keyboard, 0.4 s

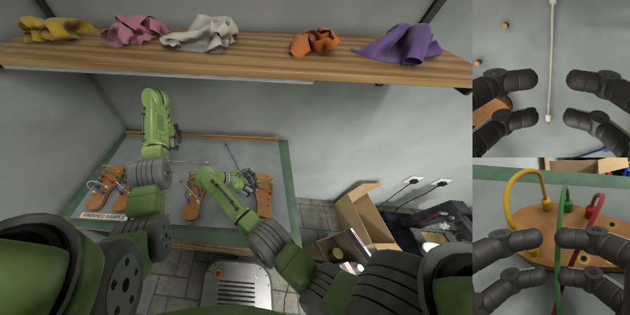R 90 655 364, 81 56 19, 17 9 -98, 8, tips 18 -13 130, 18 11 129, -18 12 129, -18 -12 129. L -304 582 538, 0 100 0, 4 0 100, 21, tips 19 19 131, 18 -18 131, -18 -18 131, -18 18 131. Base. Camera 733, 0 78 62, 100 0 0

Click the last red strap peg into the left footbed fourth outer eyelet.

R> z13 ring 0 0 -1 L> x1
